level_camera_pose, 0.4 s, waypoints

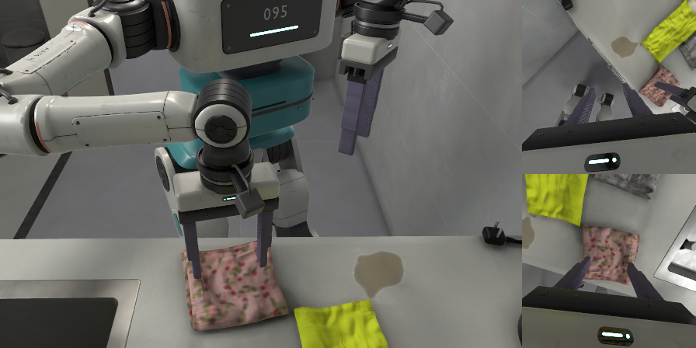R -37 502 406, 0 100 0, -97 0 -23, 88. L 161 381 567, -3 99 -13, -51 -12 -85, 65. Camera 551, 1 63 78, 100 -2 0
R491626352500600500403500477088 L540595392497599487449488415065

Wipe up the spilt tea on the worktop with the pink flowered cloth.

R491630352500600500403500476055 L540605404498598480483480403041
